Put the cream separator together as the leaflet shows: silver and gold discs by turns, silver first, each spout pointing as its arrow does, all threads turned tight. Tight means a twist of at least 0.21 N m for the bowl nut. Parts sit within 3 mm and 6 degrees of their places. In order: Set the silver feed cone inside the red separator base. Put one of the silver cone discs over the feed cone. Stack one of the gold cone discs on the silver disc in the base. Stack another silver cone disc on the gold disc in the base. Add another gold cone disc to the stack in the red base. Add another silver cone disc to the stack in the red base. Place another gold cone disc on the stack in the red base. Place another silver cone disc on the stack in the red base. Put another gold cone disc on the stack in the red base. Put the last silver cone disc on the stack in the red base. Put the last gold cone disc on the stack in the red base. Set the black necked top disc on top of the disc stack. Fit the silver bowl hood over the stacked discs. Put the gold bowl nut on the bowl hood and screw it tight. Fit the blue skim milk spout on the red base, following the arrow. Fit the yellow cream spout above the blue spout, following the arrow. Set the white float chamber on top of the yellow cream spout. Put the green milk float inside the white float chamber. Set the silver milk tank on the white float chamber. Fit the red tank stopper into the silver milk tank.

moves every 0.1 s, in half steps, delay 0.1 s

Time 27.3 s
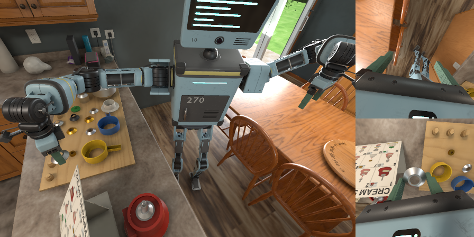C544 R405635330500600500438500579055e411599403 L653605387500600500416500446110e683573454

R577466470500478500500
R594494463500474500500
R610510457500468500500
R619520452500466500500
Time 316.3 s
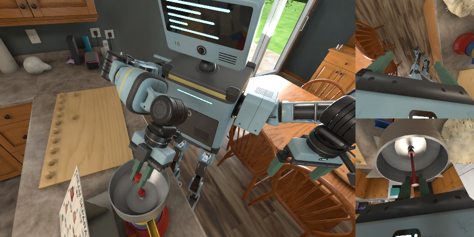C544 R481611296463583457578503438020e454571380 L590605301500600500400500507110e654572336

R495528494
hold
hold
R497524495
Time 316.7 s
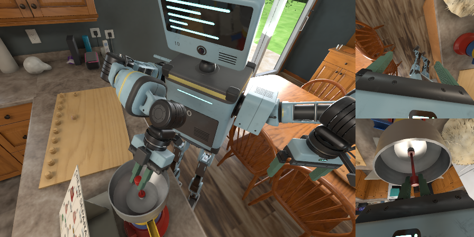C544 R480614296463583457578503438020e454573379 L590605301500600500400500507110e654572336

R497528495
R495532496
R495536494
hold
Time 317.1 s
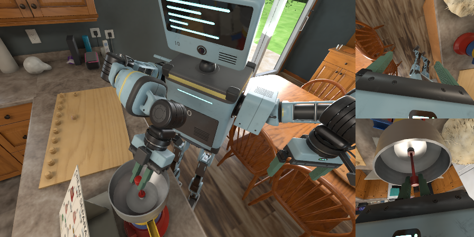C544 R480614296463582457578502438020e454573379 L590605301500600500400500507110e654572336

hold
hold
R496528497
R499520498
R500510500
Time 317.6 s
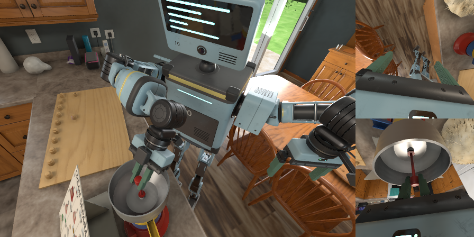C544 R480614296463582456578502438020e453573379 L590605301500600500400500507110e654572336

R501504502
R501502502
R500502500502500499516
hold
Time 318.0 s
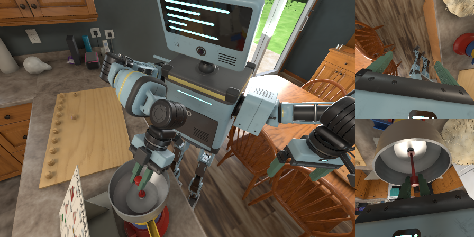C544 R480614296463583457578503438020e454572379 L590605300500600500400500507110e654572336

hold
hold
R501500502
R506490508
R513474516
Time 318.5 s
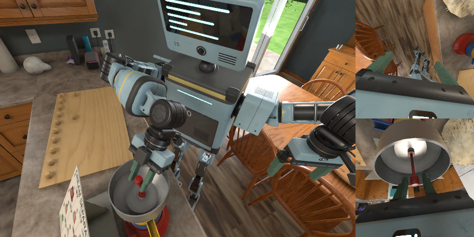C544 R481614296464583458578503438036e454572379 L590605301500600500400500507110e654572336

R519458528
R523448544
R520452566
R515466582502500499500e479460542
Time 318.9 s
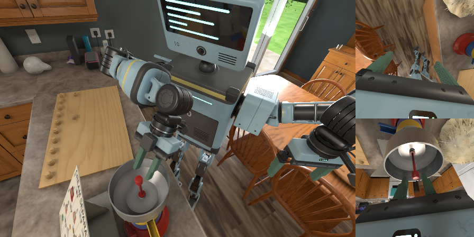C544 R485605302464583458578503438036e454567382 L590605300500600500400500507110e654572336

R509476592e474464545
R505484594
R505486592
R503490584
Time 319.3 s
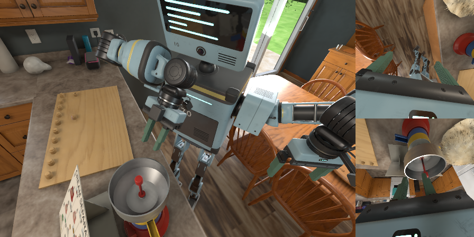C544 R488599321464583457578502438036e449560392 L590605301500600500400500507110e654572336

R502492566
R502496544
R499498521
R500500504
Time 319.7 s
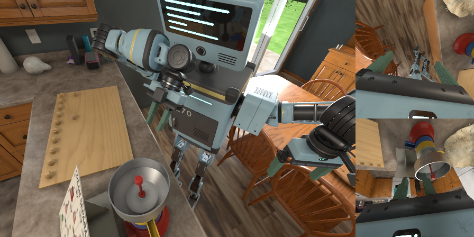C544 R488596336464583457578502438036e444557400 L590605301500600500400500507110e654572336

hold
hold
hold
hold
R500504500
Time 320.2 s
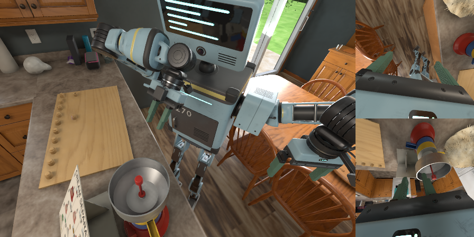C544 R489596336464583458578503438036e444556400 L590605301500600500400500507110e654572336

R499504498
hold
hold
hold
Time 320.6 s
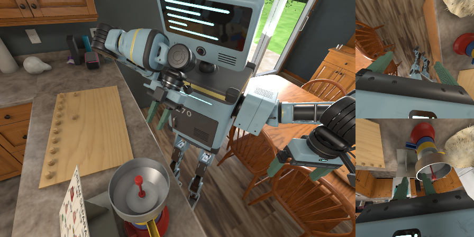C544 R488597336464583458578503438036e444557400 L590605300500600500400500507110e654572336

hold
hold
hold
hold
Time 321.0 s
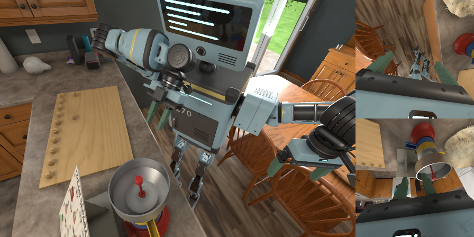C544 R488597336464583458578503438036e444557400 L590605300500600500400500507110e654572336

hold
hold
hold
hold
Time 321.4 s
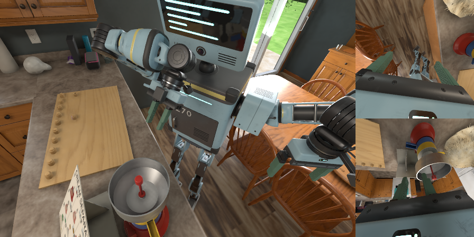C544 R488597336464583458578503438036e444557400 L590605300500600500400500507110e654572336

done
